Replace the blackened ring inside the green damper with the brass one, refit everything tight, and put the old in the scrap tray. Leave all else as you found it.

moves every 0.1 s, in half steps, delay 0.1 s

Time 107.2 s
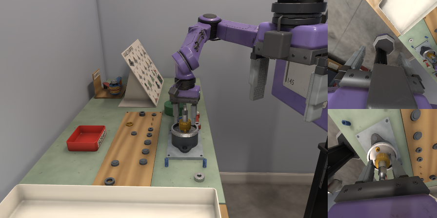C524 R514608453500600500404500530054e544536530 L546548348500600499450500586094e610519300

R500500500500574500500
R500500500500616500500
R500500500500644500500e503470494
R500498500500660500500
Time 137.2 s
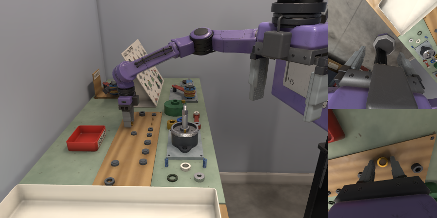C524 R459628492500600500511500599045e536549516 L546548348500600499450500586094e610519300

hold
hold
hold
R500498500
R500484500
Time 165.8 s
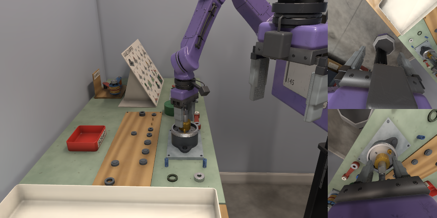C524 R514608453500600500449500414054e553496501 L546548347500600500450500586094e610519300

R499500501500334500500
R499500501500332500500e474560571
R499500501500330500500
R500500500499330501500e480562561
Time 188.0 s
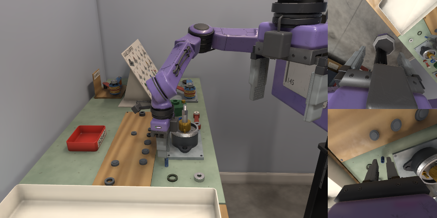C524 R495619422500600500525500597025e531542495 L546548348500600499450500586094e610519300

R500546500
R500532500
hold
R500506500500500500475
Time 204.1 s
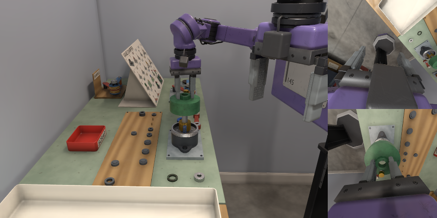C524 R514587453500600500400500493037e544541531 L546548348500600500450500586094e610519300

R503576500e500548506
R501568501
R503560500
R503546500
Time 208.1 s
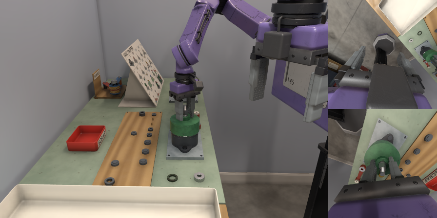C524 R514603453500600500416500445037e549508518 L546548347500600500450500586094e610519300

hold
R501504501500500500513
hold
hold
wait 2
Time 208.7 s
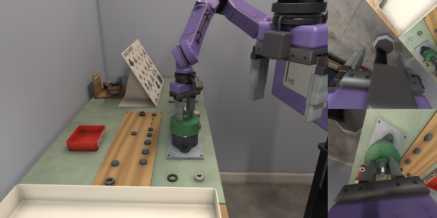C524 R514603453500600500416500446050e549508518 L546548347500600500450500586094e610519300

hold
R500496500
R500482500e504500507
R500468500500494500500
R500468500500470500500
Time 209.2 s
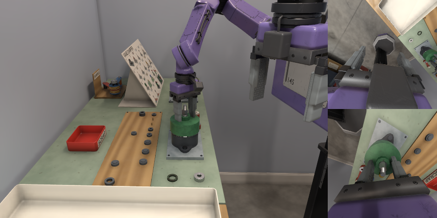C524 R514602453500600500416500446050e550508519 L546548347500600500450500586094e610519300

R500478500500438500500e501516520
R500490500500400500500e492534526
R500496500500368500500e487548529
R500500500500348500500
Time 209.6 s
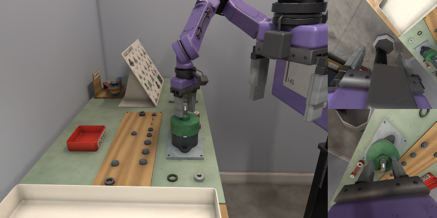C524 R514599453500600500438500422050e549512522 L546548347500600500450500586094e610519300

R499500501500338500500e487554529
R500500500500336500500
R500500500500334500500e488554524
R500500500500334500500
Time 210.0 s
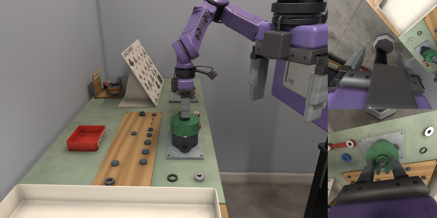C524 R514599453500600500517500401050e548519526 L546548348500600500450500586094e610519300

R500500500500334500500e491548519
R499500501500334500500
R500500500500334500500e492546514
R500500500500334500500
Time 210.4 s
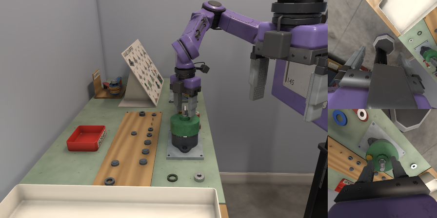C524 R514599453500600500586500449050e546526529 L546548348500600499450500586094e610519300

R500500500500334500500e493548513
R500500500500334500500
R500500500500334500500
R500498500500334500500e494542506
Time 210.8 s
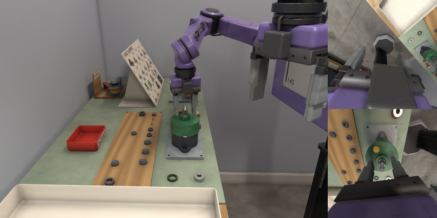C524 R514599453500600500594500533050e545533530 L546548348500600500450500586094e610519300

R500498500499334501500
R500500500499334501500
R500500500500334500500e497538506
R500500500500332500500
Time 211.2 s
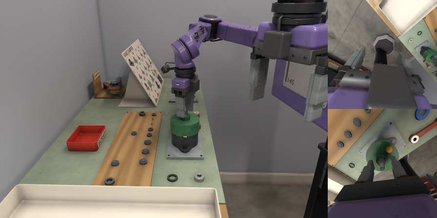C524 R514599453500600500535500594050e545539531 L546548348500600500450500586094e610519300

R500500500500332500500
R500500500500334500500e499540504
R501500501500334500500
R501500501500334500500
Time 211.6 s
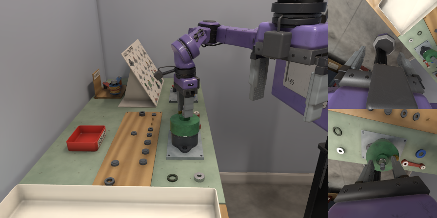C524 R514598453500600500451500587050e544544531 L546548347500600500450500586094e610519300

R500500503500336500500e500534500
R500500500500352500500
R500502500500376500500
R500516500500418500500e500532497
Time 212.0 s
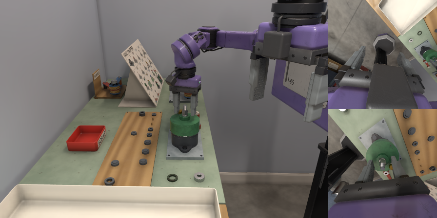C524 R514599453500600500402500522050e544549531 L546548348500600500450500586094e610520301

R500532500500454500500
R500532500
hold
hold
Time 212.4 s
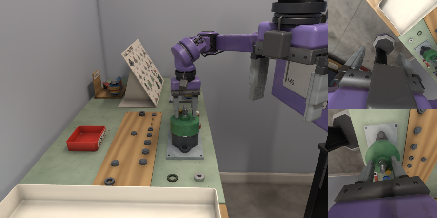C524 R514602453500600500400500494050e544553531 L546548348500600499450500586094e610519300

hold
hold
R500500500500500500478
hold
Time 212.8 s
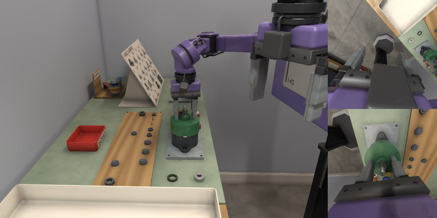C524 R514603453500600500400500494050e544553531 L546548347500600499450500586094e610519300

hold
hold
R501500501500506500500
R501500501500530500500
R501500501500562500500
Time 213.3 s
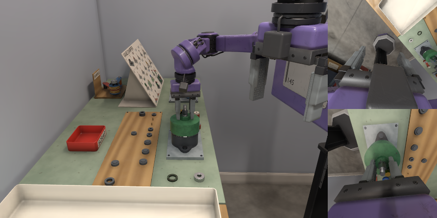C524 R514603453500600500400500497037e544553531 L546548347500600500450500586094e610519300

R501502501500602500500e499480499
R501502501500632500500
R501502501500652500500
R501502501500660500500e500468500
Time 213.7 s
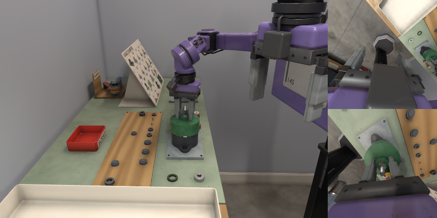C524 R514603453500600500416500554037e544549531 L546548347500600499450500586094e610519300

R501502501500664500500
R501502501500666500500e501470501
R501502501500666500500
R501502501500666500500e501470499
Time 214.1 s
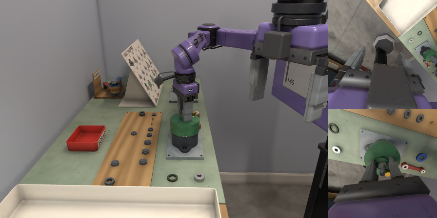C524 R514603453500600500486500599037e544544531 L546548347500600500450500586094e610519300

R501502501500666500500
R501502501500666500500e503470500
R501502501500666500500
R501502501500664500500e503468497
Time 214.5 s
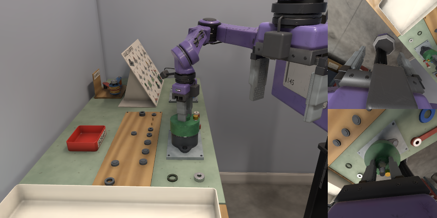C524 R514603453500600500567500574037e544539531 L546548347500600500450500586094e610519300

R501502501500664500500
R501502501500666500500e503466494
R501502501500666500500
R501502501500666500500e504464493
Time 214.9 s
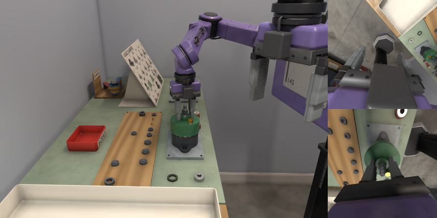C524 R514603453500600500600500496037e545533530 L546548347500600500450500586094e610519300

R501502501500666500500
R501502501500666500500e505464491
R501502501500666500500
R501502501500666500500e505460486
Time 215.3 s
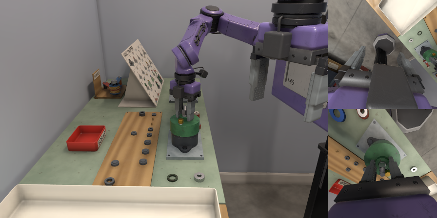C524 R514603453500600500569500428037e545528529 L546548347500600500450500586094e610519300

R501502501500666500500
R501502501500664500500e507456481
R501502501500664500500
R501502501500662500500e508456477
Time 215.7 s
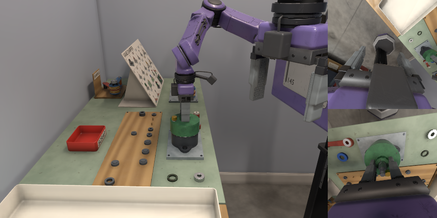C524 R514603453500600500479500402037e547520525 L546548347500600499450500586094e610519300

R501502501500646500500
R501502501500624500500
R501500501500582500500e505476486
R501500501500546500500
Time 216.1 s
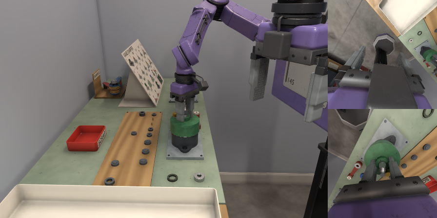C524 R514603453500600500421500439037e548514522 L546548347500600500450500586094e610519300

hold
hold
hold
hold
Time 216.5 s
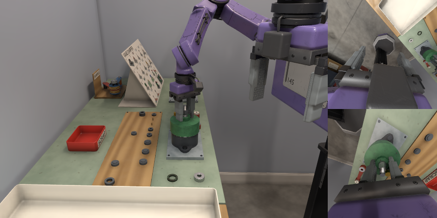C524 R514603453500600500416500446037e548513522 L546548347500600500450500586094e610519300

R501500501500500500513
hold
hold
hold
R499498499
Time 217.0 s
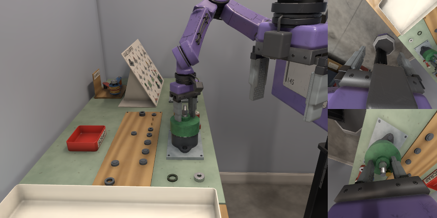C524 R514603453500600500416500446050e548513522 L546548348500600499450500586094e610519300

R500482497
R501468499500494500500
R500468500500470500500
R501478501500438500500e502516516
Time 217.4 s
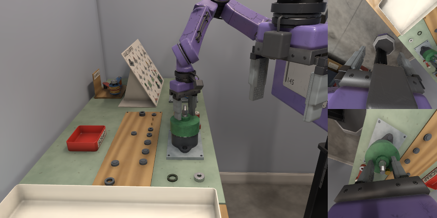C524 R514601453500600500417500445050e548513522 L546548348500600500450500586094e610519300

R500490500500398500500e493534521
R500498500500368500500e489546523
R500500500500348500500
R500500500500338500500e488550522
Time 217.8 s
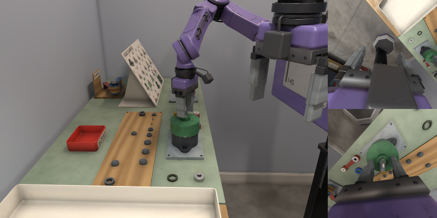C524 R514599453500600500464500407050e548517526 L546548348500600500450500586094e610519300

R500500500500334500500
R500500500500334500500e489552517
R499502501500334500500
R499500501500334500500e492548514
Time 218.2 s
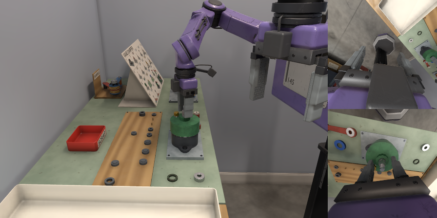C524 R514599453500600500538500407050e547523528 L546548348500600500450500586094e610519300

R499500501500332500500
R500500500500332500500e493542510
R500500500501332501500
R500500500500334500500e495542509
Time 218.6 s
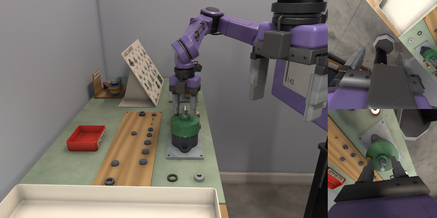C524 R514599453500600500598500481050e545531530 L546548348500600499450500586094e610519300

R500500500500334500500
R501500501500334500500e496544507
R501500501499332501500
R500500500499332501500
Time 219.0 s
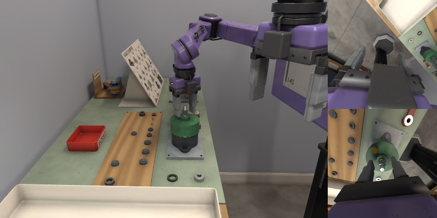C524 R514599453500600500578500563050e545537531 L546548348500600500450500586094e610519300

R500500500500332500500e497536503
R500500500500334500500
R500500500500334500500e499542504
R500500500500334500500
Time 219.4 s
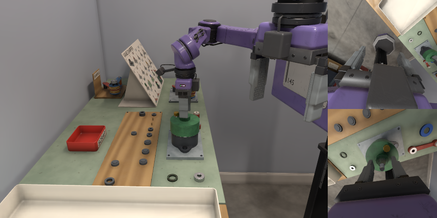C524 R514599453500600500512500599050e544541531 L546548348500600500450500586094e610520300

R500500500500334500500
R500500500500334500500e499538499 Le499500499
R500500500500332500500
R500500500500336500500e501542501
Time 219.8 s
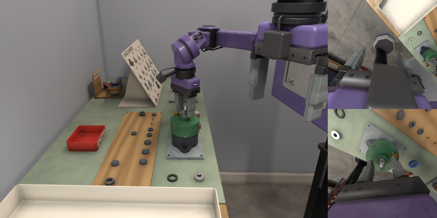C524 R514599453500600500432500574050e544546531 L546548348500600499450500586094e610520301

R500500500500352500500
R500504500499376499500
R500518500499418499500
R500532500500454500500
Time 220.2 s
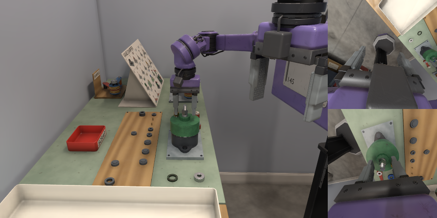C524 R514599453500600500400500501050e544553531 L546548348500600499450500586094e610519300

R500532500
hold
hold
hold
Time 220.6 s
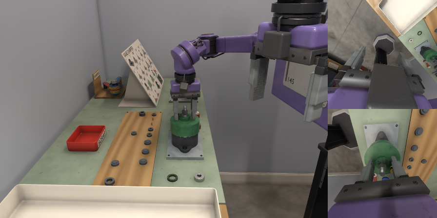C524 R514603453500600500400500493050e544555531 L546548348500600499450500586094e610519300

hold
R501500501500500500478
hold
hold
hold
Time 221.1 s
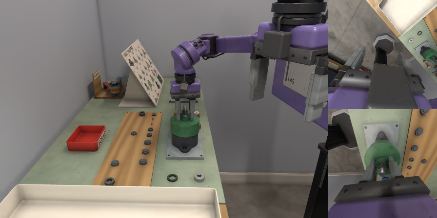C524 R514603453500600500400500493036e545555531 L546548347500600500450500586094e610519300

R503500500499504499500e501510501
R501500501499530499500
R501500501500562500500
R501500501500602500500
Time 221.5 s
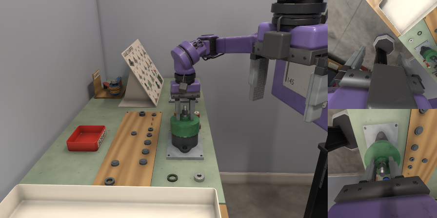C524 R514603453500600500400500504037e545555531 L546548347500600500450500586094e610520300

R501500501500632500500e499474501
R501500501500652500500
R501500501500662500500
R501500501500666500500e500468503
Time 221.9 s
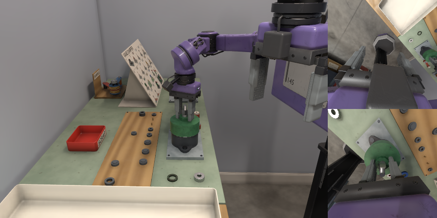C524 R514604453500600500428500569037e544551532 L546548347500600499450500586094e610520300

R501500501500666500500
R501500501500666500500
R501500501500666500500e498468496
R501500501500666500500
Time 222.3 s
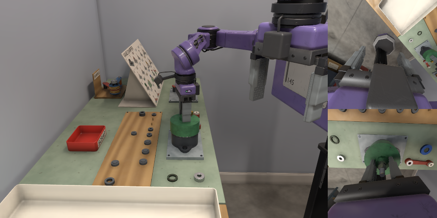C524 R514604453500600500507500600037e544545532 L546548347500600500450500586094e610520300

R501500501500666500500e500472497
R501500501500666500500
R501500501500666500500
R501500501500666500500e501466496
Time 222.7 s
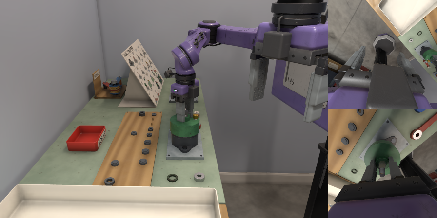C524 R514604453500600500574500567037e544542531 L546548347500600500450500586094e610520300

R501500501500666500500
R501500501500666500500e501470493
R501500501500666500500
R501500501500666500500e503464491
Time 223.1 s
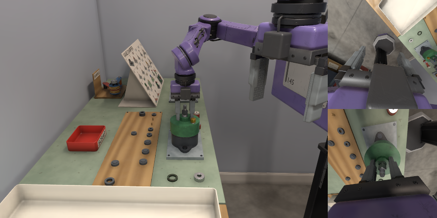C524 R514604453500600500597500476037e545535530 L546548347500600500450500586094e610520300

R501500501500666500500
R501500501500666500500e504466493
R501500501500666500500
R501500501500666500500e505462489
